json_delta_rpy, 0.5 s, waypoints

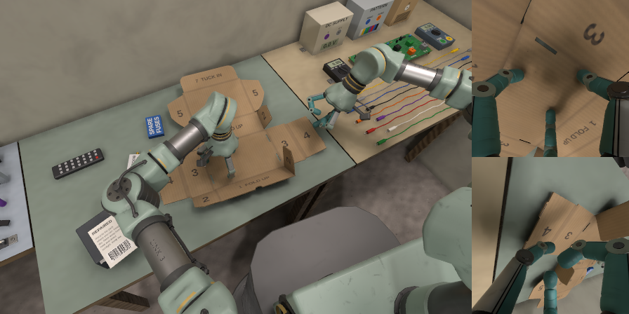R 521 -221 68, 0 47 -88, -1 88 47, 10, tips 0 0 146, 17 10 109, -16 10 108. L 519 95 17, 0 -1 -100, 42 91 -1, 87, tips 0 52 147, 45 -26 146, -44 -25 147. Base. Camera 94 215 763, 49 -19 -85, -35 -94 1

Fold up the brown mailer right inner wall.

{"right": {"position": {"x": 1.7, "y": -29.0, "z": -32.0}, "rotation": {"roll": 0.0, "pitch": 0.0, "yaw": 0.1}, "thumb": {"thumb_x": 0.0, "thumb_y": 0.5, "thumb_z": -0.5}, "index": {"index_x": 0.1, "index_y": 0.1, "index_z": -0.1}, "middle": {"middle_x": -0.1, "middle_y": 0.0, "middle_z": -0.1}}, "left": {"position": {"x": -0.6, "y": 0.1, "z": -10.2}, "rotation": {"roll": 0.6, "pitch": -0.2, "yaw": 0.1}, "grip": 0.63, "thumb": {"thumb_x": 0.0, "thumb_y": 1.5, "thumb_z": 0.1}, "index": {"index_x": -6.0, "index_y": -2.0, "index_z": 1.0}, "middle": {"middle_x": -3.2, "middle_y": -5.3, "middle_z": -0.2}}}
